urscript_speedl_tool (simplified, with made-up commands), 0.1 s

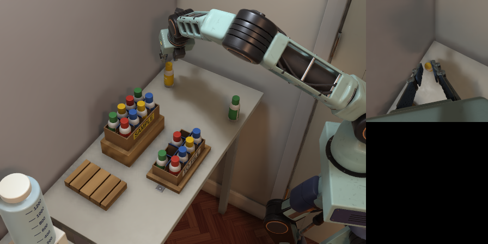R -17 1011 1219, -14 85 51, 97 0 26, 28. Camera 1153, 2 74 68, 100 -3 0

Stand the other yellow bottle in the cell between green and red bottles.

speedl(in_tool([-0.032, 0.003, 0.080, 0.00, 0.00, 0.00]), a=5)
rq_move(185)
